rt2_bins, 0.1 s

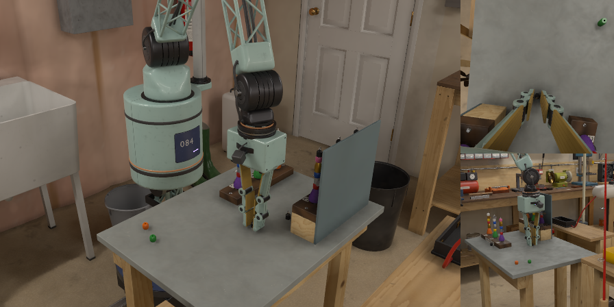R 694 -277 26, 0 0 -100, -100 0 0, 20. Camera 1332 -1043 682, -62 66 -43, 73 69 1

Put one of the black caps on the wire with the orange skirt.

0 128 128 128 128 128 128 243
